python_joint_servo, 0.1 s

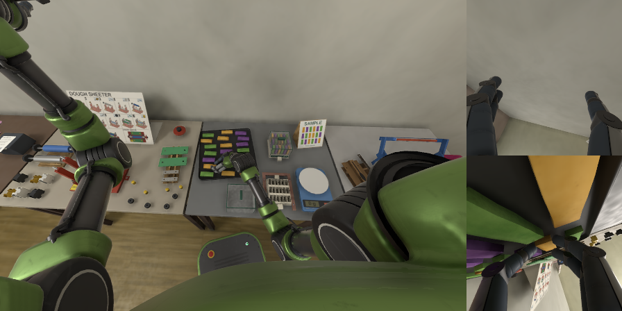R joints -12 -4 106 5 -52 -117, 538 -21 24, 24 71 -67, -85 49 21, 22, tips 0 -20 145, 12 21 147, -12 18 146. L joints 11 63 114 -4 -110 -7, 714 346 728, 94 17 28, 26 16 -95, 126, tips 0 75 145, 12 -74 147, -12 -74 147. Torso joints 589. Base. Head -14 57. Camera 101 -16 782, 53 -13 -84, -24 -97 0
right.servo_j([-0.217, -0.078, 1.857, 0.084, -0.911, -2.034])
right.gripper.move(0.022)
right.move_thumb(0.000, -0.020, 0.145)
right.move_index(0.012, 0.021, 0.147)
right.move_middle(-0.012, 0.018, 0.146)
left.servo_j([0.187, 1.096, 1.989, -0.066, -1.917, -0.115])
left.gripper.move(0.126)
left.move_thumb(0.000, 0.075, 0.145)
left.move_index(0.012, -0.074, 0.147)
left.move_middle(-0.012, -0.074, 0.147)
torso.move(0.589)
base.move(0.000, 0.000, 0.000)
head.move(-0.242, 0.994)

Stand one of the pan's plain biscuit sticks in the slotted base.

right.servo_j([-0.218, -0.079, 1.852, 0.082, -0.912, -2.034])
right.gripper.move(0.005)
right.move_thumb(0.000, -0.014, 0.142)
right.move_index(0.012, 0.014, 0.144)
right.move_middle(-0.012, 0.014, 0.145)
left.servo_j([0.188, 1.096, 1.988, -0.066, -1.916, -0.115])
head.move(-0.240, 0.994)
